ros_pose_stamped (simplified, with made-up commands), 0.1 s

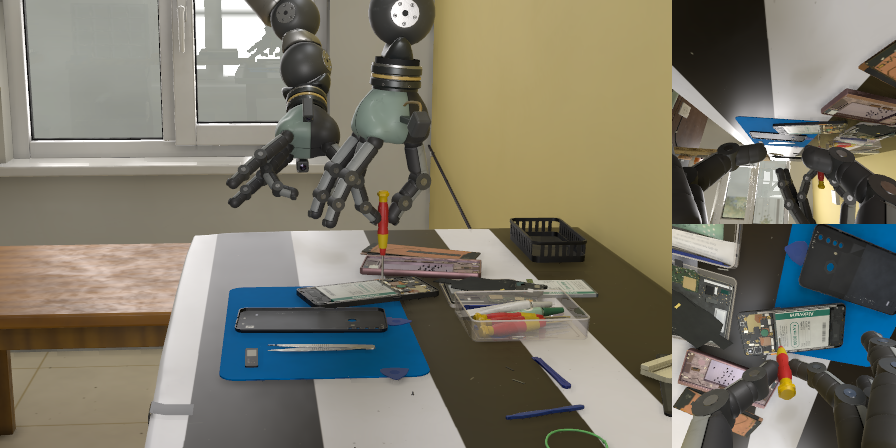R 431 93 803, -8 -1 -100, -94 -32 7, 5, tips 0 -13 144, 23 78 145, 0 11 146, -23 78 145. L 347 263 786, 0 -71 -70, 100 0 0, 29, tips 0 25 129, 23 -102 129, 0 -22 131, -23 -103 129. Base. Camera 307 -1061 1051, 6 97 -22, 100 -6 0
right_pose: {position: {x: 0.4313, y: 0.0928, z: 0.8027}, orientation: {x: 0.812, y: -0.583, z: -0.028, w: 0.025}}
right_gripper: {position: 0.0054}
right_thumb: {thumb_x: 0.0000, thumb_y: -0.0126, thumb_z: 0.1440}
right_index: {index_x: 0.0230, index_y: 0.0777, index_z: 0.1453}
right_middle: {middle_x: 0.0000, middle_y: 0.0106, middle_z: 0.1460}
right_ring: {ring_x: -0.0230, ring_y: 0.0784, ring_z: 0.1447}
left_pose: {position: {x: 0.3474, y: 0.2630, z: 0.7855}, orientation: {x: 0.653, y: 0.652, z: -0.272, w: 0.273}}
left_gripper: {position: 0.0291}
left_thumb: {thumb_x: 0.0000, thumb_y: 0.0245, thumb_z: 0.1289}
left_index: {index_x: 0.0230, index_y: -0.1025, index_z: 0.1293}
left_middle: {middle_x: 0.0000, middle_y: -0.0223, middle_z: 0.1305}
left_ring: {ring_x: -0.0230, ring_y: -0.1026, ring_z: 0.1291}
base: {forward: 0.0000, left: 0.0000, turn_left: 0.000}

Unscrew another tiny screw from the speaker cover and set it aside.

right_pose: {position: {x: 0.4334, y: 0.0939, z: 0.8020}, orientation: {x: 0.812, y: -0.583, z: -0.028, w: 0.025}}
right_gripper: {position: 0.0000}
right_thumb: {thumb_x: 0.0000, thumb_y: 0.0063, thumb_z: 0.1342}
right_index: {index_x: 0.0230, index_y: 0.0777, index_z: 0.1445}
right_middle: {middle_x: 0.0000, middle_y: -0.0187, middle_z: 0.1298}
right_ring: {ring_x: -0.0230, ring_y: 0.0781, ring_z: 0.1448}
left_pose: {position: {x: 0.3474, y: 0.2631, z: 0.7855}, orientation: {x: 0.653, y: 0.652, z: -0.271, w: 0.273}}
left_gripper: {position: 0.0292}
left_thumb: {thumb_x: 0.0000, thumb_y: 0.0252, thumb_z: 0.1289}
left_index: {index_x: 0.0230, index_y: -0.1021, index_z: 0.1295}
left_middle: {middle_x: 0.0000, middle_y: -0.0222, middle_z: 0.1305}
left_ring: {ring_x: -0.0230, ring_y: -0.1020, ring_z: 0.1296}
